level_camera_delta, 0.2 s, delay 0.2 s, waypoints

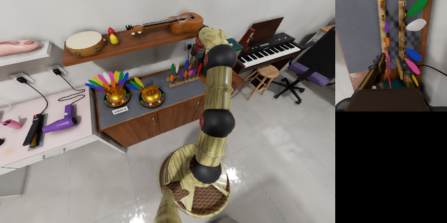R 208 625 828, -8 98 18, -37 -19 91, 30. Base. Camera 809, 0 86 51, 100 0 0

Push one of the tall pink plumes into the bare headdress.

R500500500500500499470 B499499500
